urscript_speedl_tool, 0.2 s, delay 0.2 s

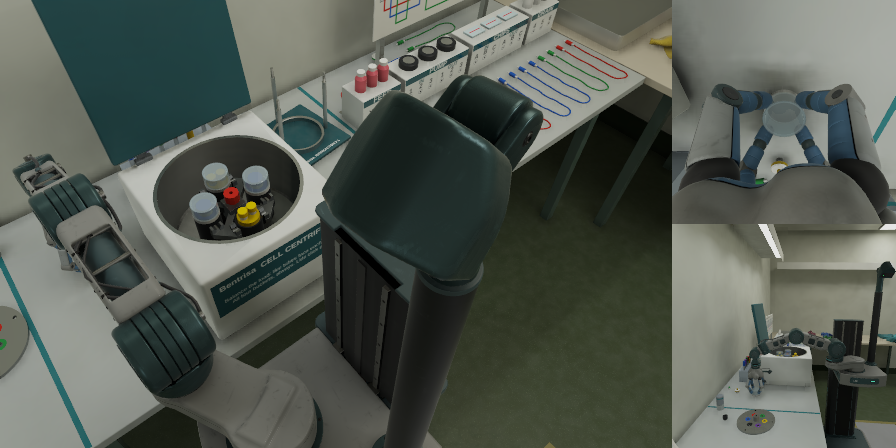R -602 1017 756, 1 100 0, -99 1 12, 50, tips 0 -34 157, 34 0 157, 0 35 157, -35 0 157. Base. Camera 1053, -1 77 64, 100 1 0

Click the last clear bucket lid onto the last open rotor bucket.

speedl(in_tool([-0.004, -0.047, -0.162, 0.00, 0.00, 0.00]), a=5)
rq_move(200)
set_thumb([0.000, 0.000, 0.000])
set_index([-0.005, 0.000, -0.005])
set_middle([0.000, -0.008, -0.005])
set_ring([0.005, 0.000, -0.005])
set_base([0.000, 0.000, 0.00])
